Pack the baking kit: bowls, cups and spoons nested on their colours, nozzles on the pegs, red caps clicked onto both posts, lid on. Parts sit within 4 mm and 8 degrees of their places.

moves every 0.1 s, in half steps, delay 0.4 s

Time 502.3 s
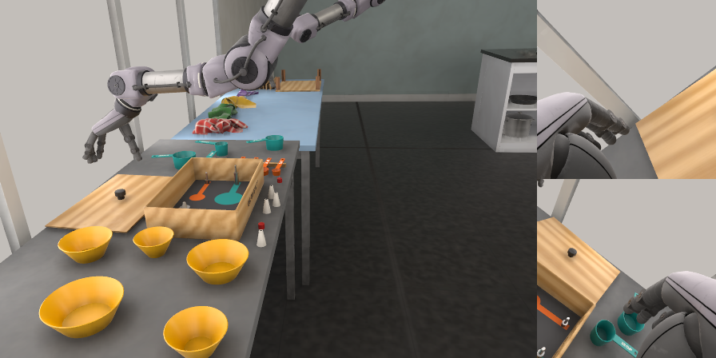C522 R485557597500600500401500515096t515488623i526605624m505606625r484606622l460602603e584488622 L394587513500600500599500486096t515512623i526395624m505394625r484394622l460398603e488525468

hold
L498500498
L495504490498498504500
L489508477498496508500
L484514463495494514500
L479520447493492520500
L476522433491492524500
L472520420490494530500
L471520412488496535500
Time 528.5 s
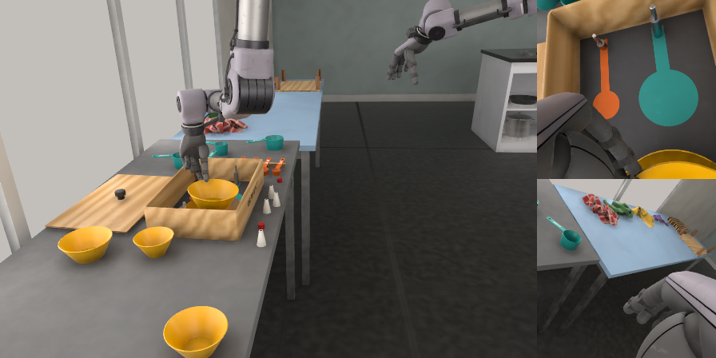C522 R605557597500600500462500593096t515488623i526605624m505606625r484606622l460602603e677489524 L447614534520583448530444423000t516460624i521447625m505450625r488457555l472460550e486541474

L498534498502500496500
L500530498
L500518500
hold
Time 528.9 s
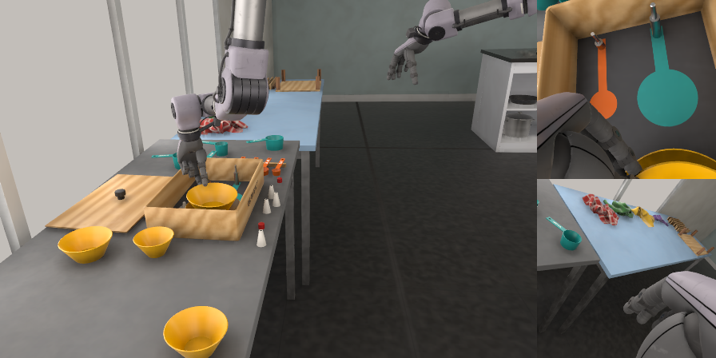C522 R605557597500600500462500593096t515488623i526605624m505606625r484606622l460602603e677489524 L446618533524584451527446420000t516460624i521447625m505450625r488457555l472460550e483540473

hold
hold
L502502500t502478491i499512495m500510495
L500502500t500492497i500504498m500503498
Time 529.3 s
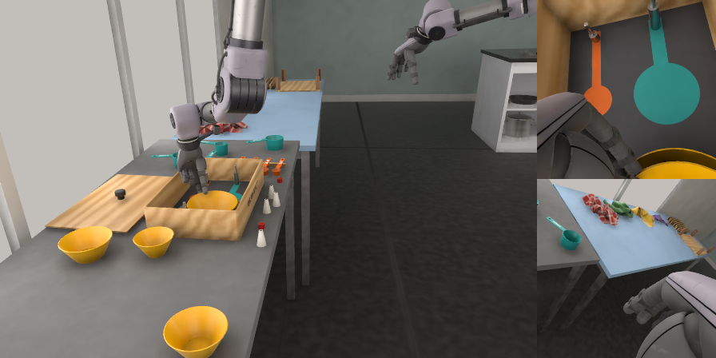C522 R605557597500600500462500593096t515488623i526605624m505606625r484606622l460602603e677489524 L446623533525584452526446420000t516460624i521447625m505450625r488457555l472460550e481540474

L500500500t500501500i500499500m500499500
L498498500
L500496500i500499500
L500494500t500500499m500499500
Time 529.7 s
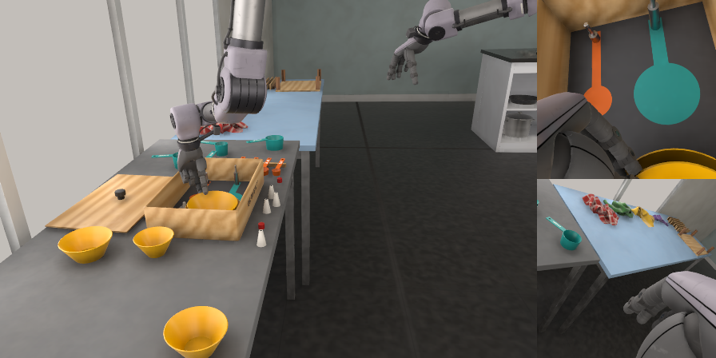C522 R605557597500600500462500593096t515488623i526605624m505606625r484606622l460602603e677489524 L446623533525584452526446420000t516460624i521447625m505450625r488457555l472460550e482540475

L500492500t500502500i500497500m500497500
L500492500t500507500i501493500m500490500r500501503l500501503
L500492500t500510500i501489499m500488499r500501505l500501504
L500490498t500511500i501489500m500487500r500501506l500501504
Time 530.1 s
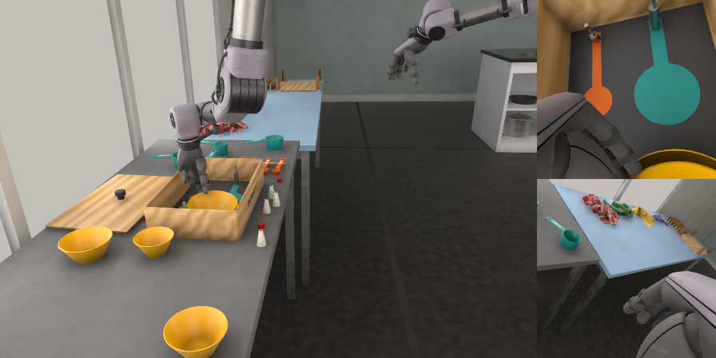C522 R605557597500600500462500593096t515488623i526605624m505606625r484606622l460602603e677489524 L446623533525584452526446420001t516463624i521445625m505448625r488457555l472460550e482540474

L500486500t499509500i501491500m500491500r500501505l500501505
L500480500t499504500r500501505l500501504
L500478500i500498500r500501504l500501504
L500480500m500499500r500501503
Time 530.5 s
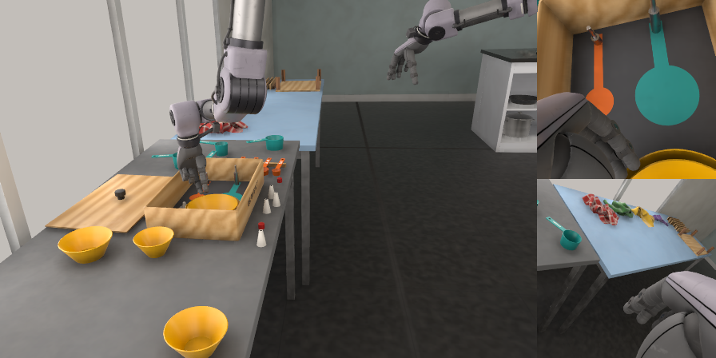C522 R605557597500600500462500593096t515488623i526605624m505606625r484606622l460602603e677489524 L446621533525584452526446420017t516470624i522437625m505438625r488458559l473461553e482540474

L500488500
L500496500
hold
hold
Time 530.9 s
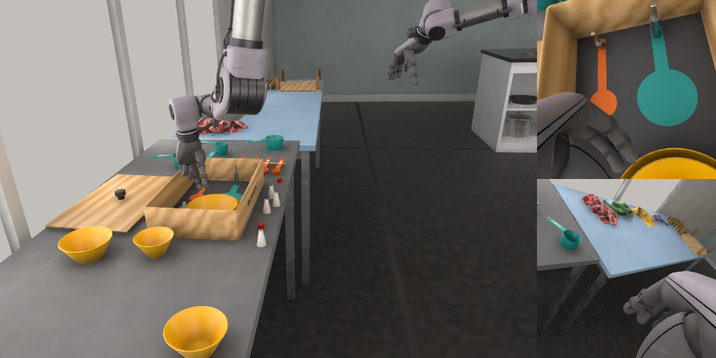C522 R605557597500600500462500593096t515488623i526605624m505606625r484606622l460602603e677489524 L446617533525584452526446420030t515476624i523430625m505431625r489460565l473462558e481540472

L494486496500502500500t500501500
L483474489500508500500t501494499i500503499m500503499
L455472472500518502500t500500501i500501500m500501500
L432474456500528502500t501496500i500502500m500502500
L417480445500534502500t501487497i500506499m500506498r500500498l500500498
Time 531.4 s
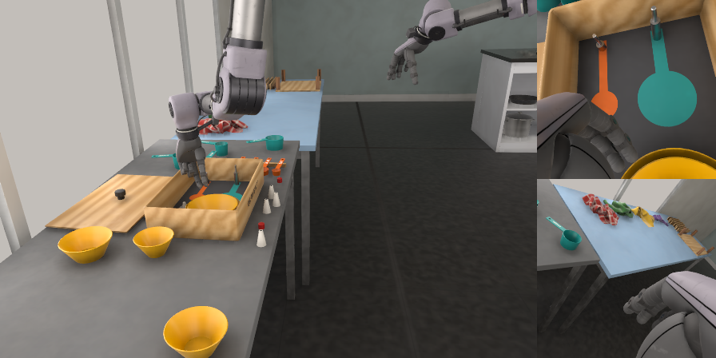C522 R605557597500600500462500593096t515488623i526605624m505606625r484606622l460602603e677489524 L446615533525584452526446420030t515476624i523430625m505431625r489460566l473462559e481540471

L413488443500536502500t500499500i500501500m500501500r500500501l500500501
L415494443500536502500t500503501m500499501r500500501l500500501
L413498443500538504500t499508502
L413500443502538504500
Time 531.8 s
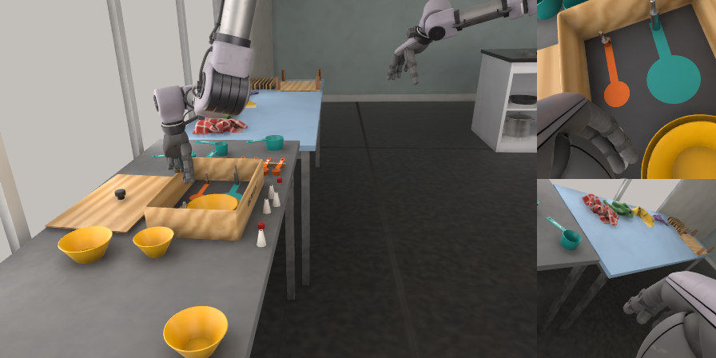C522 R605557597500600500462500593096t515488623i526605624m505606625r484606622l460602603e677489524 L434609525515584448513447416026t515473624i522432625m505432625r489460566l473462559e473538465

L415502443502536504500
L413506441502536504500
L415514443502536502500
L419524445502534502500
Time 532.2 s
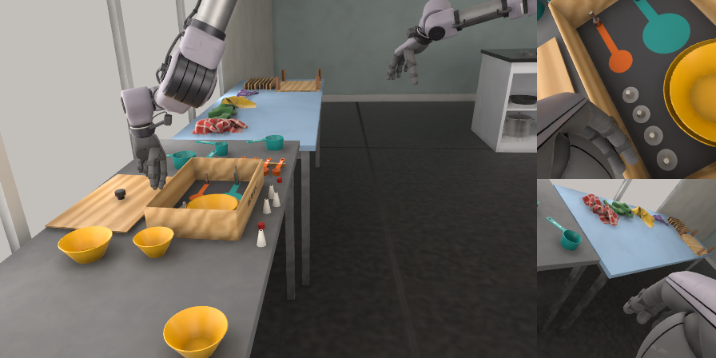C522 R605557597500600500462500593096t515488623i526605624m505606625r484606622l460602603e677488524 L414608513498584447490447416025t515473625i522433625m505433625r489460566l473462560e458530458

L427532452502532504500
L454536467500522504500
L481532485500510502500
L496520496
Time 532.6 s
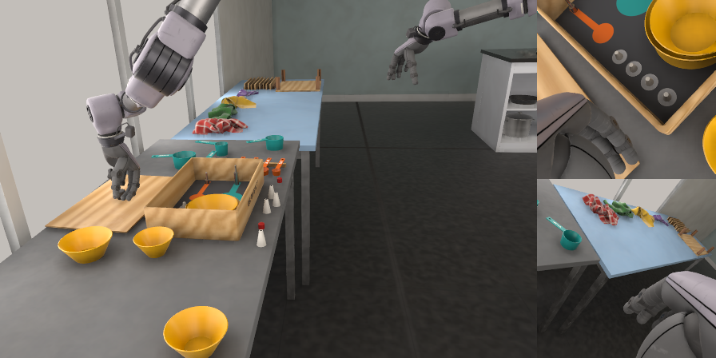C522 R605557597500600500462500593096t515488623i526605624m505606625r484606622l460602603e677489524 L394611500483585450469447421026t515474625i522433625m505433625r489460566l473462560e447523455

hold
hold
L500500502
hold
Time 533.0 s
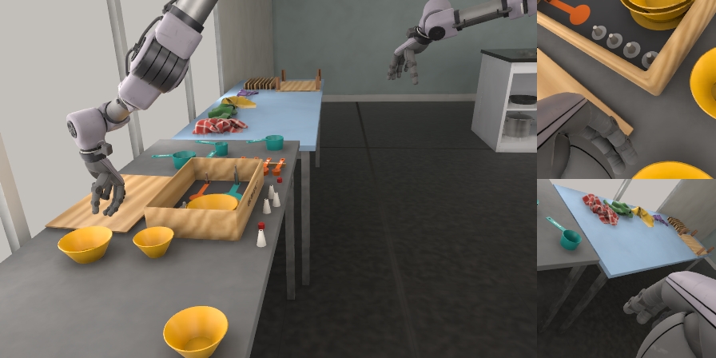C522 R605557597500600500462500593096t515488623i526605624m505606625r484606622l460602603e677489524 L386618494475585454459447425026t515474625i522433625m505433625r489460566l473462560e443523462

L500502500
L498510500
L498522498
L498536498
L500546498
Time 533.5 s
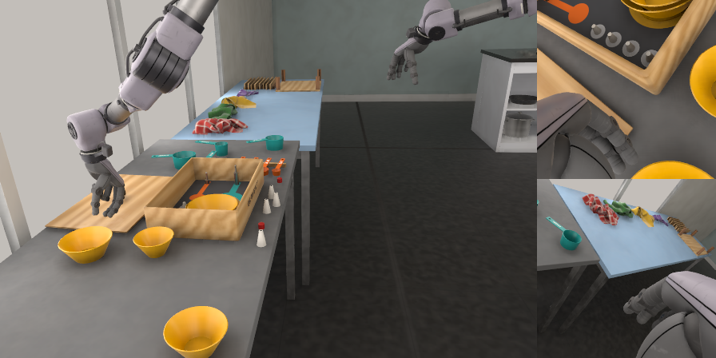C522 R605557597500600500462500593096t515488623i526605624m505606625r484606622l460602603e677489524 L385618494475585454459447425026t515474625i522433625m505433625r489460566l473462560e444523463

L502540502
L500526500
L500514498
L500504500
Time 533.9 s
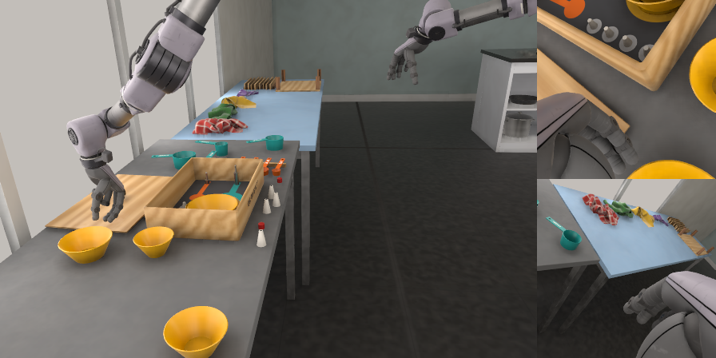C522 R605557597500600500462500593096t515488623i526605624m505606625r484606622l460602603e677489524 L385623494475585454459447425026t515474625i522433625m505433625r489460566l473462560e444525469

hold
hold
Lt500497500m500502500
Lt500493500i500504501m500505500
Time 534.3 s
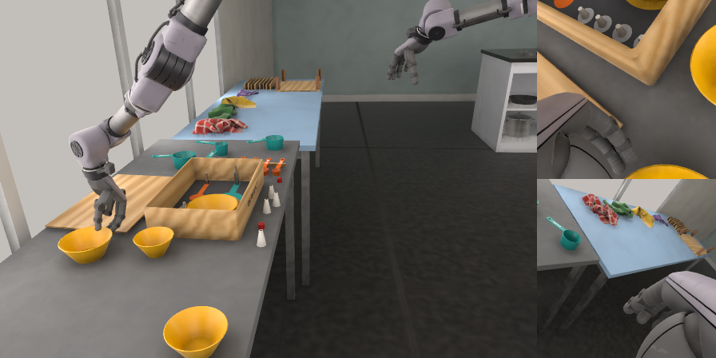C522 R605557597500600500462500593096t515488623i526605624m505606625r484606622l460602603e677489524 L385629494475585454459447425026t515474625i522433625m505433625r489460566l473462560e444525478

Lm500505500
Lt500494500i500505500m500506500
Lt500495500i499506500m500506500
Lt500495500i499507500m500506500
Lt500495500m500506500
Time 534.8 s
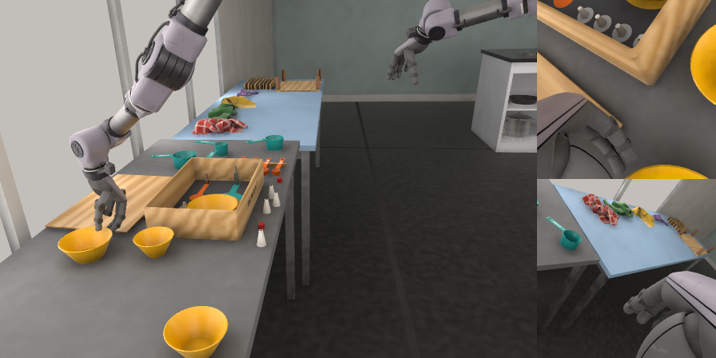C522 R605557597500600500462500593096t515488623i526605624m505606625r484606622l460602603e677489524 L385629494475585454459447425023t515471625i522433625m505435626r489460566l473462560e444525478

Lt500495500i499507500m500506500
Lt500495500i499507500m500506500
Lt500497499i500504499m500502499
Lt502486494i499507496m500506496r500500498l500500498
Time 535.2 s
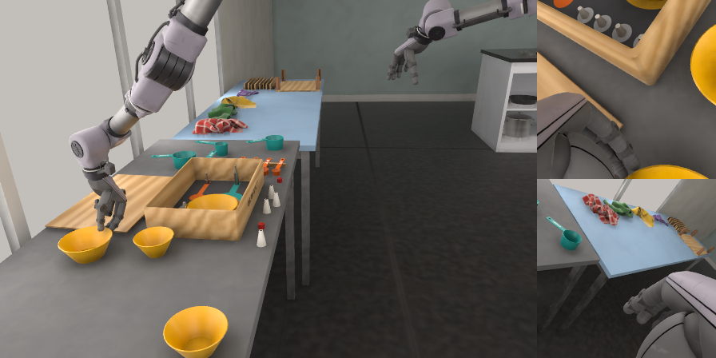C522 R605557597500600500462500593096t515488623i526605624m505606625r484606622l460602603e677489524 L385629494475585454459447425008t515464625i522440626m505442626r489460566l473462560e444525478

Lt503474488i499511494m500511493r500500497
L500498500t504470485i499514493m500514492l500500497
L500484500i499515493r500500497
L500464500r500500497l500500498
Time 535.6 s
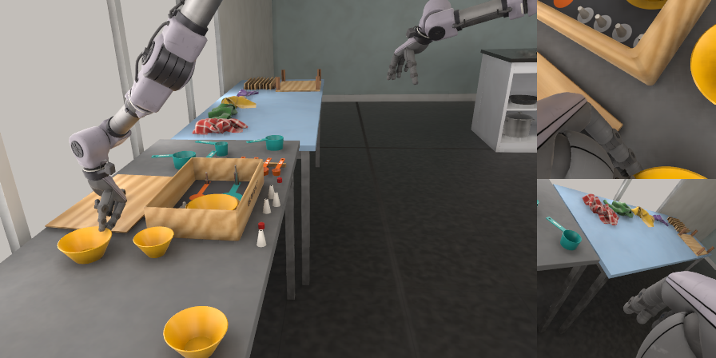C522 R605557597500600500462500593096t515488623i526605624m505606625r484606622l460602603e677489524 L385629494475585454459447425000t515461625i521447626m505447626r489460566l473462560e444525478

L504436502500498500500l500500498
L512414509500494500500r500500497l500500498
L527408518500488500500
L543410526500482498500r500499497l500499498
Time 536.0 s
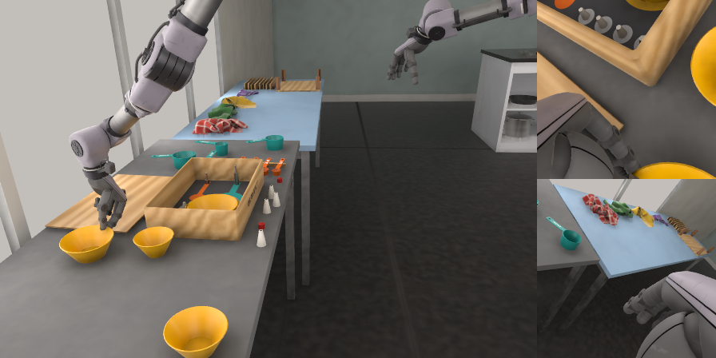C522 R605557597500600500462500593096t515488623i526605624m505606625r484606622l460602603e677489524 L385628494475585454459447425000t515458624i521447625m505448625r489460563l473462557e444525476

L560422537500476498500
L572436546500470498500
L581458553500466498500r500499498l500499498
L585474555500464498500
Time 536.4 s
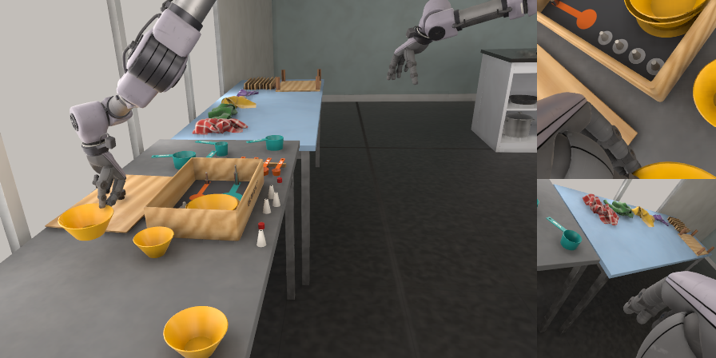C522 R605557597500600500462500593096t515488623i526605624m505606625r484606622l460602603e677488524 L388611496476585453463447424000t515458624i521447625m505448625r489460560l473462555e443521455

L587488557500462500500
L587496557500462500500r500499499l500499499
L587504557500464498500
L589508557500464500500
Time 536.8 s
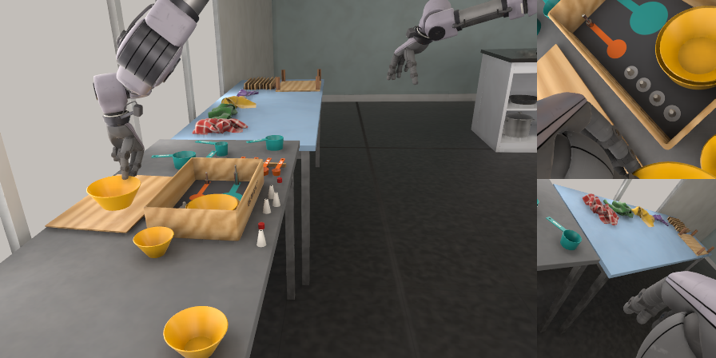C522 R605557597500600500462500593096t515488623i526605624m505606625r484606622l460602603e677489524 L404597505487585449480448417000t515458624i521447625m505448625r488459557l473461553e445518446

L587518555500464500500
L585532553500464500500
L574550546500470500500
L558564537500478500500
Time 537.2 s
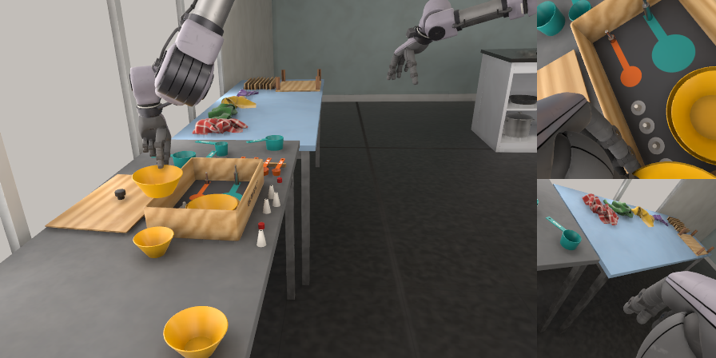C522 R605557597500600500462500593096t515488623i526605624m505606625r484606622l460602603e677489524 L424595518502585448504448415000t515458624i521447625m505448625r488458556l472460551e459529452

L533560520500486500500
L516546507
L502522500
hold
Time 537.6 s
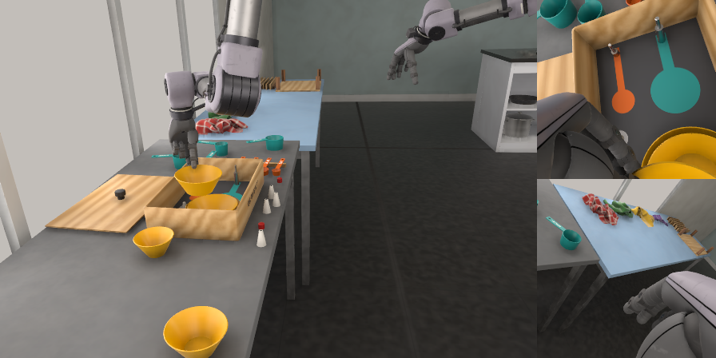C522 R606557597500600500462500593096t515488623i526605624m505606625r484606622l460602603e677489524 L443602529516586451526448418000t515458624i521447625m505448625r488457556l472460551e481539464

hold
hold
L500500500
hold
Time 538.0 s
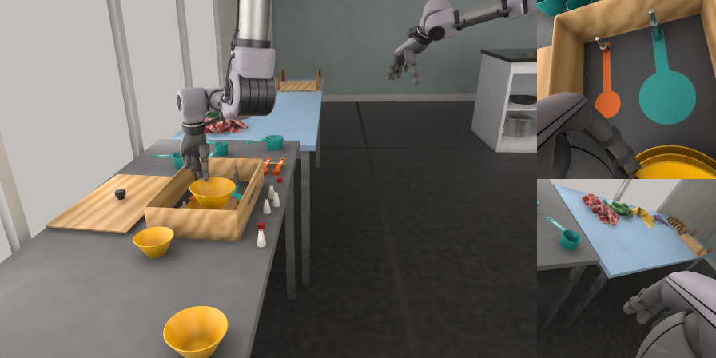C522 R605557597500600500462500593096t515488623i526605624m505606625r484606622l460602603e677489524 L448612532519586452531448420000t515458624i521447625m505448625r488457556l472460551e487540469

L498502498502500500500
L498508494506500500500
L499518490510500499500
L498530492510500499500
L498536494506500498500
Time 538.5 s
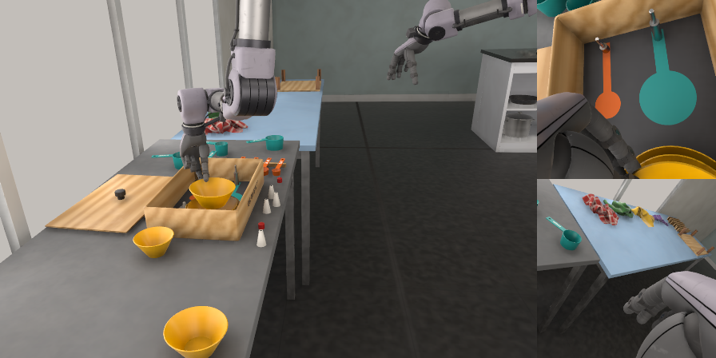C522 R605557597500600500462500593096t515488623i526605624m505606625r484606622l460602603e677489524 L448613532519586452531448420000t515458624i521447625m505448625r488457556l472460551e487540469

L498534498
L498524500
L500512500
hold
